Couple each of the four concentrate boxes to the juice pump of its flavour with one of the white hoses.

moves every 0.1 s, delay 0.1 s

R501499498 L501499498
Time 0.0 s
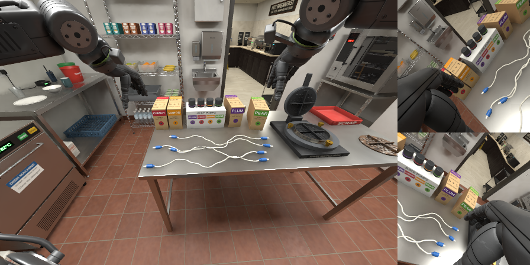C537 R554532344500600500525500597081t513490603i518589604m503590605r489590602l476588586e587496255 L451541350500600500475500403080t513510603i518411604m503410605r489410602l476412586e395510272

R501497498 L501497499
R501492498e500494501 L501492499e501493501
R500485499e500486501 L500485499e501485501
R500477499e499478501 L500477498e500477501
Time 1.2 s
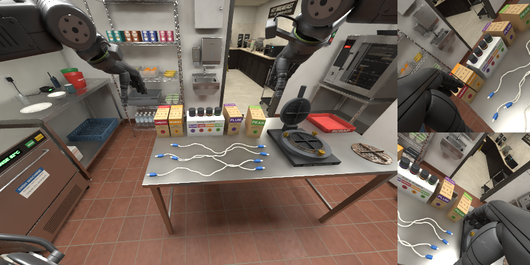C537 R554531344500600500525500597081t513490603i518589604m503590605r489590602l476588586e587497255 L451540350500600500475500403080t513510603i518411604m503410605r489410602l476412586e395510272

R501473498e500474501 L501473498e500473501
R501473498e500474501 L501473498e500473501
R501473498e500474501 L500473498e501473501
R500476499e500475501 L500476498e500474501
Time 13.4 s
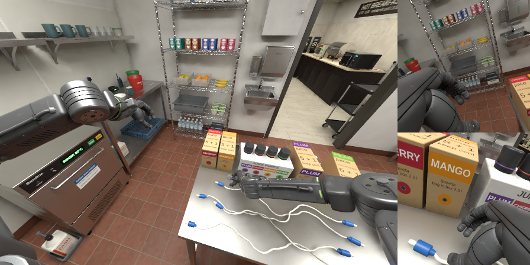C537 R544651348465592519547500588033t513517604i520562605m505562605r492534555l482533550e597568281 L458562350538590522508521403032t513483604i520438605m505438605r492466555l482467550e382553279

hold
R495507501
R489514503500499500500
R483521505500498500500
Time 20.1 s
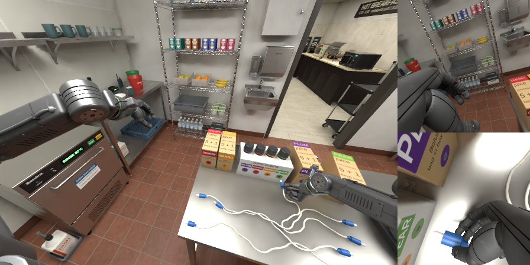C537 R607654341440558556554580475012t512527604i520553605m505551605r491536547l482535543e618572256 L458562350538590522508521403032t513483604i520438605m505438605r492466555l482467550e381553280

R500501512500504500500
R500501513
R501500511
R502500508
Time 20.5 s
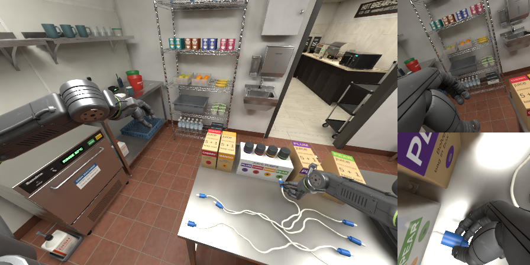C537 R607655344442558558553580474012t512527604i520553605m505551605r491536547l482535543e616573259 L458562350538590522508521403032t513483604i520438605m505438605r492466555l482467550e381553280

R501499506
R501499506
R502499506
Rt504516495
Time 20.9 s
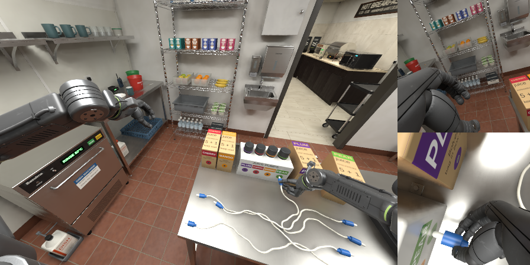C537 R608655347442558558553580473012t512527604i520553605m505551605r491536547l482535543e614574261 L458562350538590522508521403032t513483604i520438605m505438605r492466555l482467550e381553280

hold
hold
hold
R501499502t505528487i497485494m499489495l500500501
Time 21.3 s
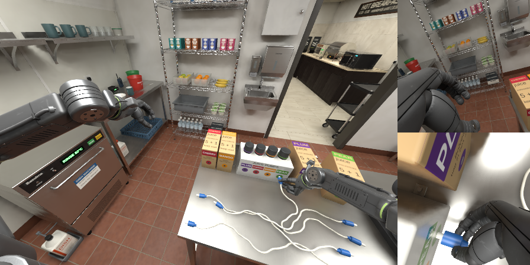C537 R608655348442558558553580473012t512527604i520553605m505551605r491536547l482535543e614575262 L458562350538590522508521403032t513483604i520438605m505438605r492466555l482467550e382553280

R502499506t508540475i496477489m499482490
R503499510t508541473m499481489
R503500512m499479487
R503500513t508541473l500500499
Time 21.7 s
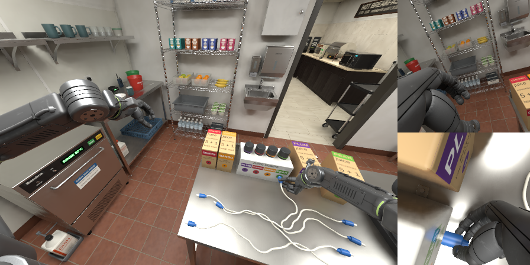C537 R609655350442558558553580474010t511529604i520552605m504550605r491536547l481535543e612576264 L458562350538590522508521403032t513483604i520438605m505438605r492466555l482467550e382553280

R504500514t509540474m500478488
R504500515t508539476i496477490m499479488
R504500512t509538478i496479491m499480489
R502500506t509536480i497480492m500481490
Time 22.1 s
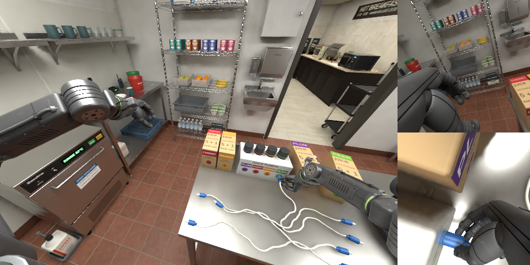C537 R610655353442558557553580473010t509529603i520552605m504551605r491536547l481535543e610578269 L458562351538590523509521403032t513483604i520438605m505438605r492466555l482467550e383553282

R501500501t508534481i496481492m500482490
R500500498t507532484i493485494m499483491
R498501495t507529486i496485494m500484492e507493493
R498500495t507529487m500485493
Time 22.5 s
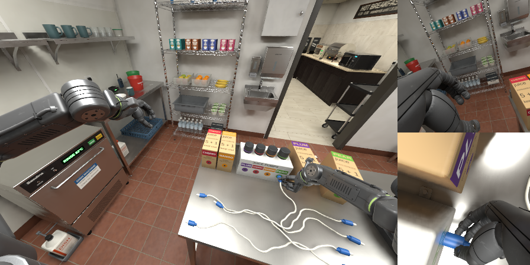C537 R610655352442558558553580473011t509528604i519552605m504551605r491536547l481535542e611577266 L458562351538590522508521403032t513483604i520438605m505438605r492466555l482467550e382553281

R498500497t505529487i498485495
Rt505528488i497486495m501487494
R498500497
Rt504527488i497487495m500488494
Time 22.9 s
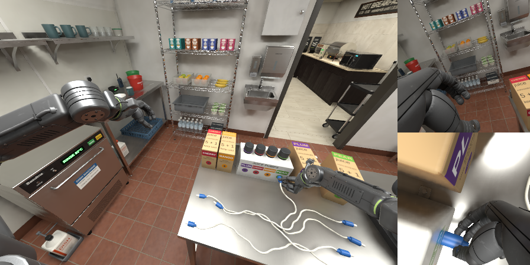C537 R609655350443558558553580473011t511527604i521552605m505550605r491536547l481535542e612575264 L458563350538590522508521403032t513483604i520438605m505438605r492466555l482467550e381553280

Rt503526489
Rt501514496i498493498m499494497
R499500499t499500500i500499500m500499500
Rt500499500i500501500m500501500
R500499499t500499500i500502500m500502500
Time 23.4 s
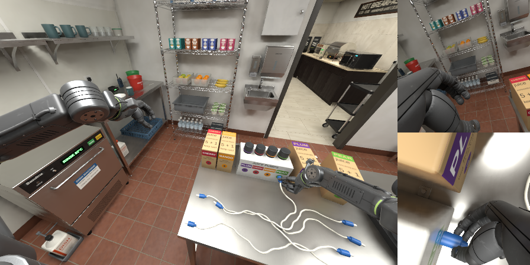C537 R609655350442558558553580473014t511525605i522552606m506550606r491536547l481535542e612575264 L458562350538590522508521403032t513483604i520438605m505438605r492466555l482467550e381553279

Rt500499500i500502500m500503500
R501499498t500498500i500503500m500503500
R501498498t500492500i499507500m500509500r500500501l501499503
R502497497t501492500i499508500m500509500r501497503
R504494494i499505500r500498505l501499505
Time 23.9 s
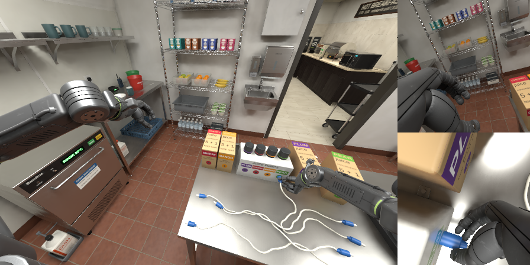C537 R609655350442558558553580473021t511522605i521557606m506555606r491536547l481534543e612575264 L458562350538590522508521403032t513483604i520438605m505438605r492466555l482467550e381553279

R507491489t501498500r500499503l500499503
R509482484r500500502
R509470479500499500500r500500502l500500501
R502466477501495498500l501500501
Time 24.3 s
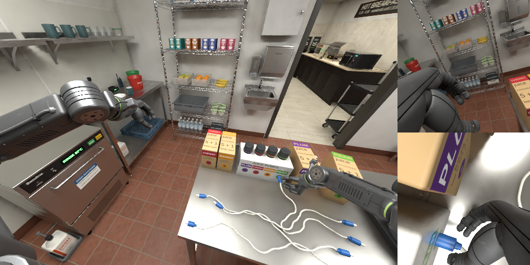C537 R611652347443558558553580473033t512516605i520562606m506562606r491534552l482533547e615573261 L458562350538590522508521403032t513483604i520438605m505438605r492466555l482467550e381553279

R493470479501489495500r500500502l501500501
R483480484501484492500r500500502l500500501
R478490490501480490500l500500501
R475497494501479489500l500500501e499491505
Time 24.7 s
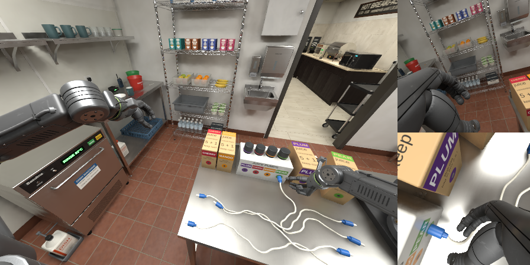C537 R610643341440560553560578480033t512517605i520562606m506562606r492534554l482533549e621566253 L458562350538590522508521403032t513483604i520438605m505438605r492466555l482467550e381553280

R474501496501479489500r500500501
R474502496501479489500
R474503495501479489500
R475502495501479490500
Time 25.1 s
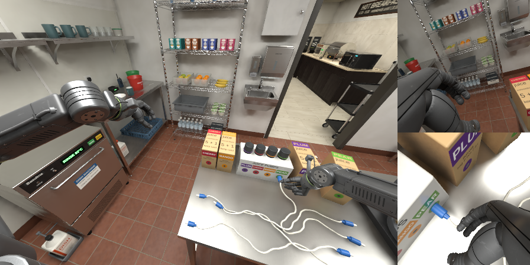C537 R601643338437568538572569497033t512517605i520562606m506562606r492534555l482533549e621564254 L458563350538590522508521403032t513483604i520438605m505438605r492466555l482467550e381553280

R474502496501479490500
R474502496501480490500
R474503496502480489500
R474503496503479490500
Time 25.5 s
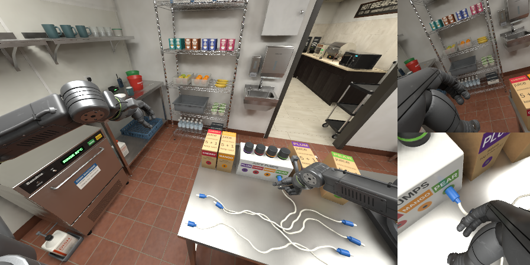C537 R593644337438575524579559517033t512517605i520562606m506562606r492534555l482533549e619563257 L458563350538590522508521403032t513483604i520438605m505438605r492466555l482467550e381553280

R473503496504479490500
R473502495504479491500e495496509
R474503495505479491500
R473503495506479492500
